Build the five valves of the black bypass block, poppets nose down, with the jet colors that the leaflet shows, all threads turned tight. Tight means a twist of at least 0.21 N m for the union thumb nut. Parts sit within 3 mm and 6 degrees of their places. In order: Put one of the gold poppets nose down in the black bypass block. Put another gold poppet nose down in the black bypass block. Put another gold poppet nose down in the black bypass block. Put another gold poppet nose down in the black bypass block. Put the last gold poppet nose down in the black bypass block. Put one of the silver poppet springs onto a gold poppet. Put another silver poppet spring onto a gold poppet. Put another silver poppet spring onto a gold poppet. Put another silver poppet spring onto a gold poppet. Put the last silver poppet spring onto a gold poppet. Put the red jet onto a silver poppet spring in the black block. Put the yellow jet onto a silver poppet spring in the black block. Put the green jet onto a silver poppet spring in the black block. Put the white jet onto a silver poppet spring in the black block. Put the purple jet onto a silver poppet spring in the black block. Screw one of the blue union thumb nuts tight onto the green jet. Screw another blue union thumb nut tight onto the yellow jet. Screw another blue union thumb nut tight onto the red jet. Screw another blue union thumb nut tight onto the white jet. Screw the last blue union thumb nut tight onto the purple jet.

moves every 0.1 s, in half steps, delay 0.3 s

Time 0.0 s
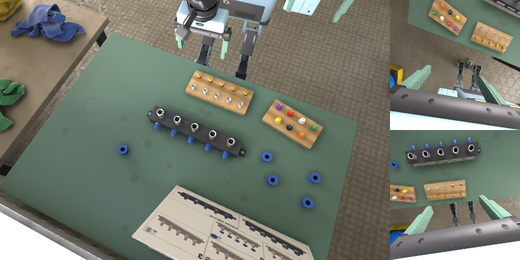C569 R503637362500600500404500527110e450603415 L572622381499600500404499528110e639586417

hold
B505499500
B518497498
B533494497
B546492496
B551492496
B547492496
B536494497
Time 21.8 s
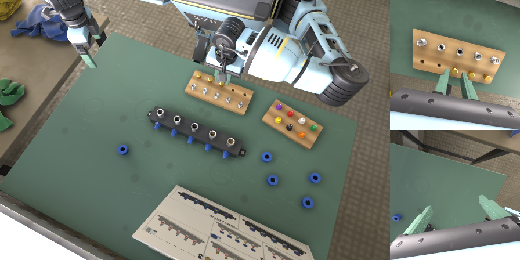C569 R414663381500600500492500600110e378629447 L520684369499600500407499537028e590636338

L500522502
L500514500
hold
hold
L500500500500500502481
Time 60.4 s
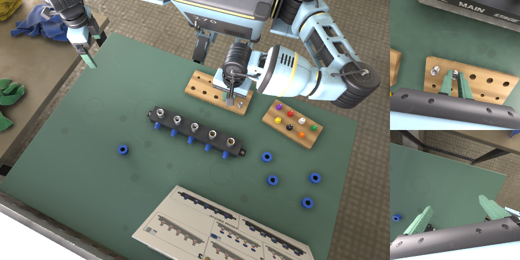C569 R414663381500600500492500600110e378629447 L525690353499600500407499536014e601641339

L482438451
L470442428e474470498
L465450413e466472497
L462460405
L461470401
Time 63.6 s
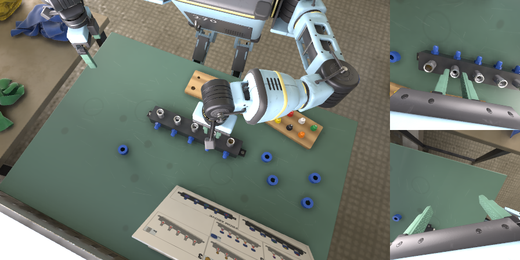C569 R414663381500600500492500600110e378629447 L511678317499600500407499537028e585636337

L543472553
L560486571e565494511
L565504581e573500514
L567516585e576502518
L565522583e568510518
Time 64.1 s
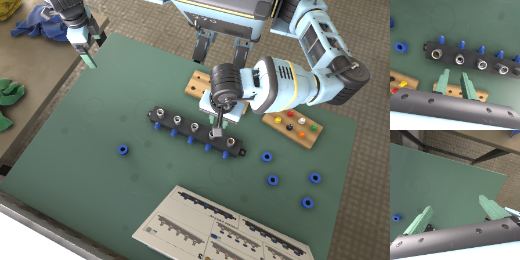C569 R414663381500600500492500600110e378629447 L517672325499600500407499537028e590634338

L558534573e558516517
L545544558
L525542532
L509536511
L500518502
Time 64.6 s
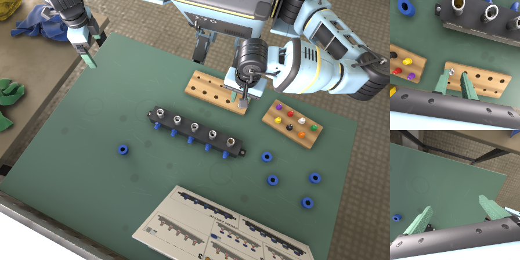C569 R414663381500600499492501600110e378629447 L534678345499600499407499537028e608636342

L500506500
hold
hold
L500516500
L502532500
L502532500
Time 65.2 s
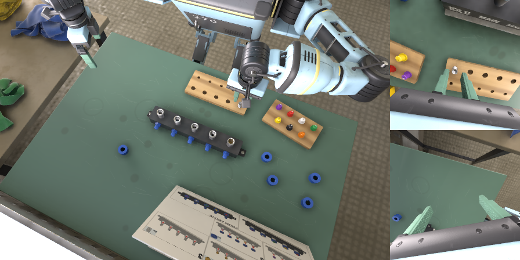C569 R414663381500600500492500600110e378629447 L536684348499600500407499537028e612639343

L500522500
hold
hold
hold
L500500500500500500481
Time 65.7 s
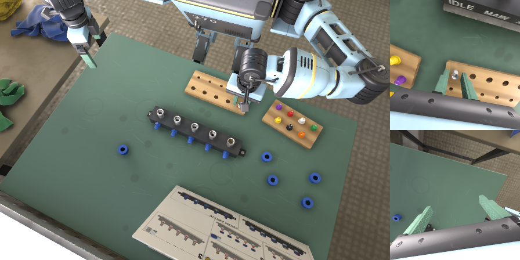C569 R414663381500600500492500600110e378629447 L536690348499600500407499537028e612642343

hold
hold
hold
L500490500
L500474500500500500495
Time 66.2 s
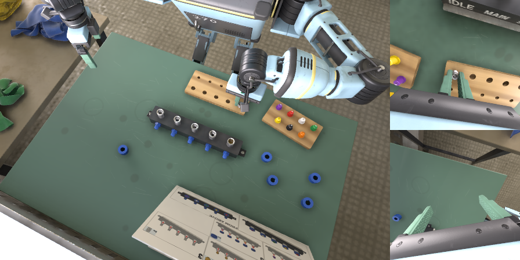C569 R414663381500600500492500600110e378629447 L536690348499600500407499537014e612643343

L497454486
L491440465
L483438437
L475444416e469470493
L472456404
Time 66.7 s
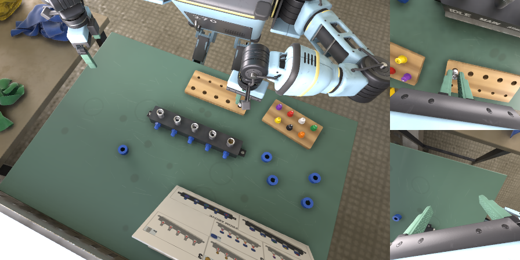C569 R414663381500600500492500600110e378629447 L536685347499600500407499537014e612640343

L471464398
L471476400
L476492410
L482510433
L491526467
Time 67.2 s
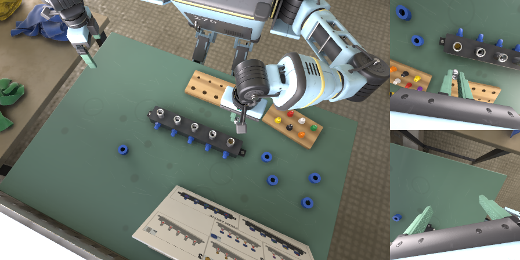C569 R414663381500600499492500600110e378629447 L529670322499600501407499537014e603634341

L497526490
L500514500
hold
hold
L500504500e502494502
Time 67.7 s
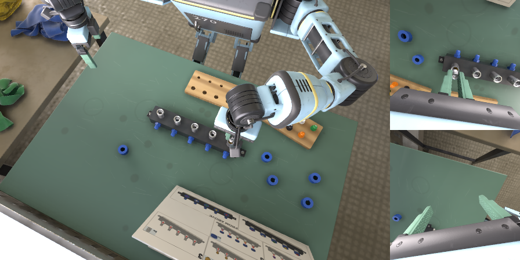C569 R414663381500600500492500600110e378629447 L526674311499600500407499537014e596636338

L500508500
L500510500
L500512500
L500510500
L500510500
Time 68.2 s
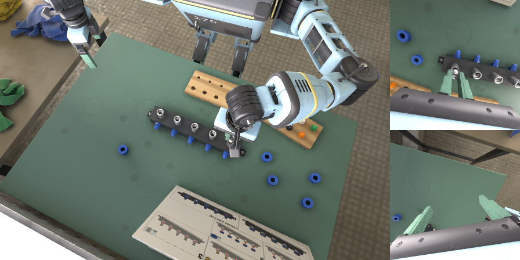C569 R414663381500600500492500600110e378629447 L526675311499600500407499537014e596636339

hold
hold
L500500500
hold
hold
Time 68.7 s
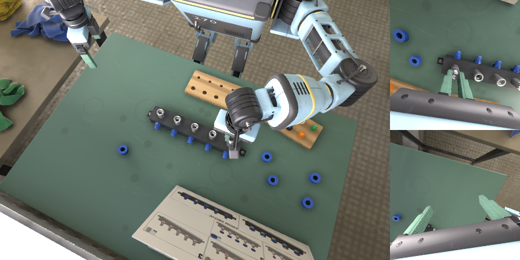C569 R414663381500600500492500600110e378629447 L526677311499600500407499537014e596637338

L500506500
L500512500500500500514
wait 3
L500498500
L500486500
L504470502
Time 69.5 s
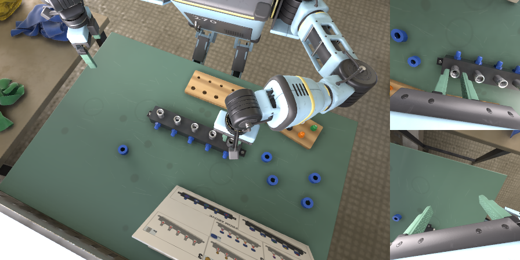C569 R414663381500600500492500600110e378629447 L526679311499600500407499537028e597638338

L527460516500504500500
L555460529500508500500
L578472542500510500500
L591486551500510500500
L595498554500510498500e598506542
